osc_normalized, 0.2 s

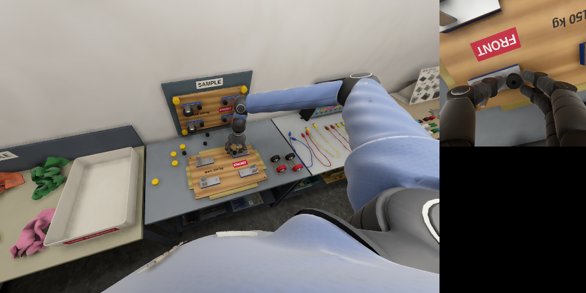R 666 -246 68, 1 0 -100, 31 95 0, 28, tips 0 -26 177, 15 25 178, -15 25 179. Camera 130 -24 865, 60 -13 -79, -22 -98 0

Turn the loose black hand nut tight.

[0.003, -0.002, 0.004, -0.006, 0.004, 0.568, 0.62, 0.000, 0.000, 0.000, 0.000, 0.000, 0.000, 0.000, 0.000, 0.000]
